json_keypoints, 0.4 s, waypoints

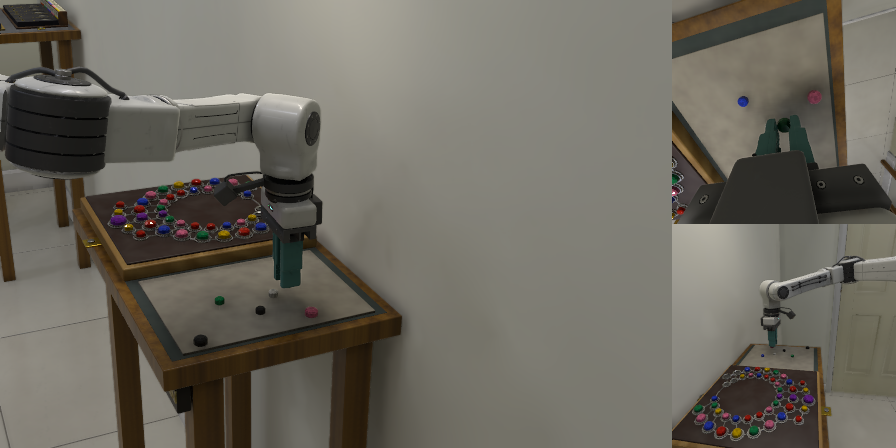R 774 -308 46, 0 0 -100, -30 -96 0, 16. Base. Camera 108 -1163 600, 61 69 -40, 76 -65 4
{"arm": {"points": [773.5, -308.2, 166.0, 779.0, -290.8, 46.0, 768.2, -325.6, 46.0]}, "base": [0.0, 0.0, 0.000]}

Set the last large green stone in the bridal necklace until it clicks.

{"arm": {"points": [859.6, -181.6, 185.8, 865.4, -172.1, 65.9, 859.5, -191.2, 65.8]}}
